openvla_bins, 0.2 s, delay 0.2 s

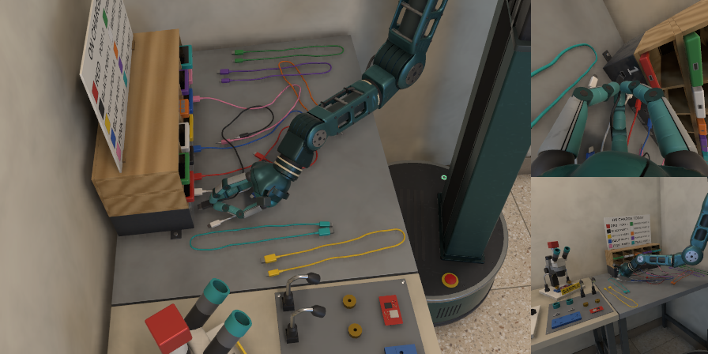R -100 51 1252, -90 33 27, -29 -94 18, 2, tips 0 -9 152, 8 5 154, -8 4 154. Base. Camera 1058, -6 -62 -78

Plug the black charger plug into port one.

128 128 128 128 128 128 0 128 128 128 128 128 128 128 128 128 128 128 128
